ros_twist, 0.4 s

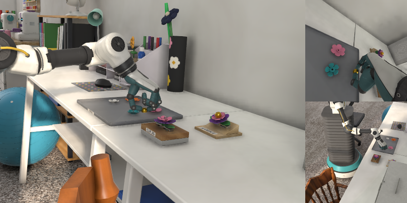R 523 -447 24, 0 0 -100, 80 -60 0, 4, tips 18 33 106, 18 60 108, 6 43 68, -9 40 61, -20 39 55. Base. Camera -227 -1174 291, 72 66 -22, 69 -73 5

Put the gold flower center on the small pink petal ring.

twist: {linear: {x: -0.090, y: -0.171, z: 0.070}, angular: {x: 0.00, y: 0.00, z: -0.02}}
gripper: {position: 0.000}
thumb: {thumb_x: 0.000, thumb_y: 0.000, thumb_z: 0.000}
index: {index_x: 0.000, index_y: 0.000, index_z: 0.000}
middle: {middle_x: 0.000, middle_y: 0.000, middle_z: -0.010}
ring: {ring_x: 0.000, ring_y: 0.002, ring_z: -0.010}
little: {little_x: -0.003, little_y: 0.003, little_z: -0.007}
cmd_vel: {linear: {x: 0.000, y: 0.000}, angular: {z: 0.000}}
